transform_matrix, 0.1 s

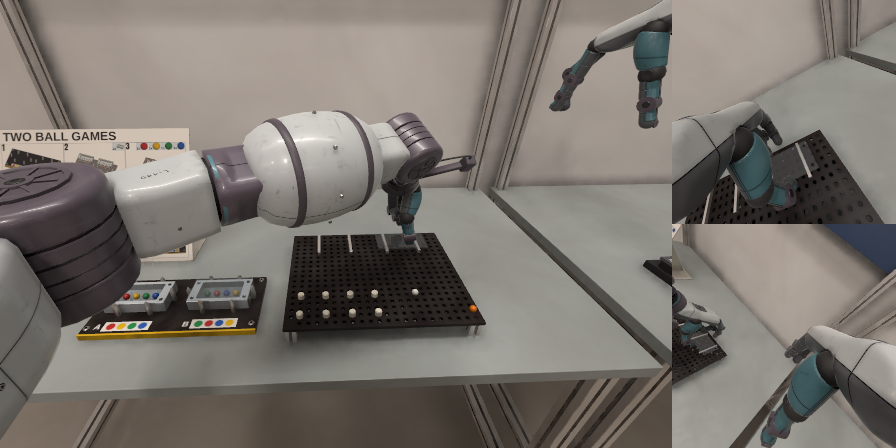R 602 -676 1138, 0 0 -100, 100 0 0, 119, tips 21 -14 152, 30 130 154, 6 130 155. L 749 -409 872, -6 -9 -99, -94 34 3, 39, tips 22 -17 145, 22 -99 146, 9 -55 93. Base. Head -23 31. Camera 262 -36 1247, 79 -34 -52, -39 -92 0
right matrix: 0.000 1.000 0.001 0.602 1.000 0.000 -0.003 -0.676 -0.003 0.001 -1.000 1.138; gripper: 0.119; thumb: 0.021 -0.014 0.152; index: 0.030 0.130 0.154; middle: 0.006 0.130 0.155
left matrix: -0.336 -0.940 -0.064 0.749 -0.935 0.341 -0.095 -0.409 0.111 0.029 -0.993 0.872; gripper: 0.039; thumb: 0.022 -0.017 0.145; index: 0.022 -0.099 0.146; middle: 0.009 -0.055 0.093
base: 0.000 0.000 0.000
head: -0.405 0.543

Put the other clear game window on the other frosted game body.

right matrix: 0.000 1.000 0.001 0.603 1.000 0.000 -0.003 -0.676 -0.003 0.001 -1.000 1.138
left matrix: -0.336 -0.940 -0.064 0.749 -0.935 0.341 -0.095 -0.409 0.111 0.028 -0.993 0.870; middle: 0.009 -0.055 0.092
